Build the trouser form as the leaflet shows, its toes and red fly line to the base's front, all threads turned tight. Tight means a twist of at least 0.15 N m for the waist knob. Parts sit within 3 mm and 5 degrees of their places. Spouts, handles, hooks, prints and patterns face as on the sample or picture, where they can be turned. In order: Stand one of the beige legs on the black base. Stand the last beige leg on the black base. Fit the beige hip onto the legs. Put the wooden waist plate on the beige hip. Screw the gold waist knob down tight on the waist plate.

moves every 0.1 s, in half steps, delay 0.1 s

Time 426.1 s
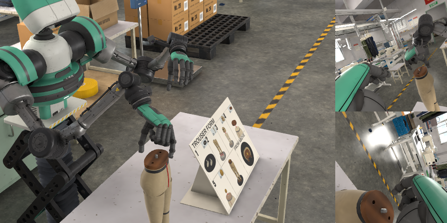C527 R485678542484590460594501465053t515500624i515593625m506544574r490540566l479539559e403682562 L499662618482578440473554580096t515512623i521394624m504394625r487393622l472396602e468689724

R488484581508464499500
R487506585510462499500
R487520587512462499500
R487534589512462499500
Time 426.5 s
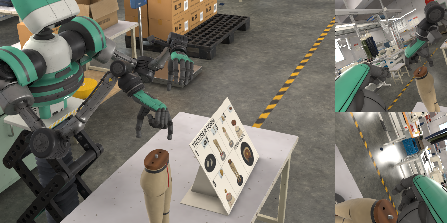C527 R484676559495593464599501489053t515500624i515593625m506544574r490540566l479539559e401687565 L499662619482578440473554580096t515512623i521394624m504394625r487393622l472396602e468689724

R487546589510462501500
R487558587510462503500
R487566585512462503500
R489570585512462503500
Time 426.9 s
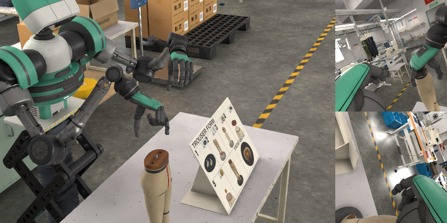C527 R481686577503595470599502516053t515500624i515593625m506544574r490540566l479539559e396696569 L499662618482578440473554580096t515512623i521394624m504394625r487393622l472396602e468689724

R489572585512462503500
R489572585510464503500
R489574585510464503500
R489572585510464503500
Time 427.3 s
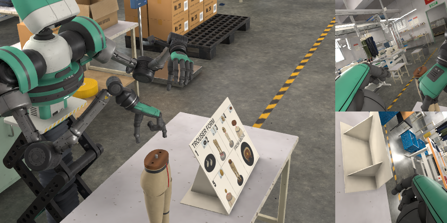C527 R479701595508597478591502542053t515500624i515593625m506544574r490540566l479539559e390704575 L499662618482578440473554580096t515512623i521394624m504394625r487393622l472396602e468689724

R489572585512462505500
R489572585510462505500
R490572583510462505500
R492572584507464507500
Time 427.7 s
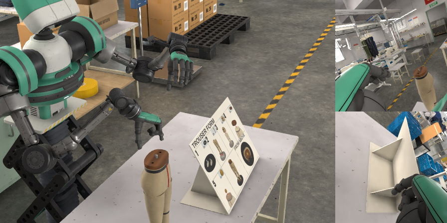C527 R477716613509599487576501565053t515500624i515593625m506544574r490540566l479539559e386708580 L499662618482578440473554580096t515512623i521394624m504394625r487393622l472396602e468689724

R491572586507464507500
R491572588507462507500e511502511
R491572588507462507500e521490496
R492572584505464509500e528486499
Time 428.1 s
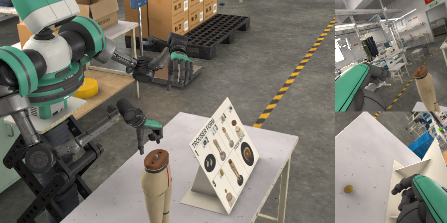C527 R475731631506600494556501583053t515500624i515593625m506544574r490540566l479539559e389709582 L499662619482578440473554580096t515512623i521394624m504394625r487393622l472396602e469689724

R492572582507464509500
R492578576507468507500
R494584562506474505500
R496580540502482502500
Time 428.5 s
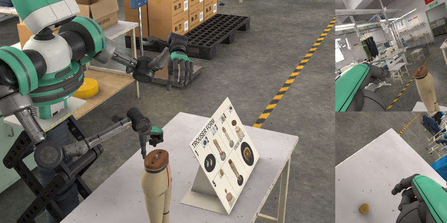C527 R473747647501600499535500594053t515500624i515593625m506544574r490540566l479539559e394708588 L499662618482578440473554580096t515512623i521394624m504394625r487393622l472396602e468689724

R498564520
R499540506502498500500
R498518500
hold
